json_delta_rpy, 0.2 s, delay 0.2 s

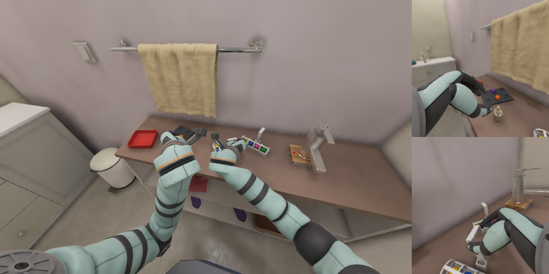R 603 48 82, 73 39 -56, 47 -88 0, 22, tips 13 16 104, 13 64 105, 6 38 52. L 469 212 194, 71 -6 -70, -23 -96 -16, 30, tips 12 -18 104, 18 -60 105, 3 -60 105. Base. Camera 186 25 521, 67 23 -70, 27 -96 -6

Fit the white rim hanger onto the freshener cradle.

{"right": {"position": {"x": 0.3, "y": 0.9, "z": -1.8}, "rotation": {"roll": 0.9, "pitch": -1.5, "yaw": 0.0}, "grip": 0.09}, "left": {"grip": 0.36}}
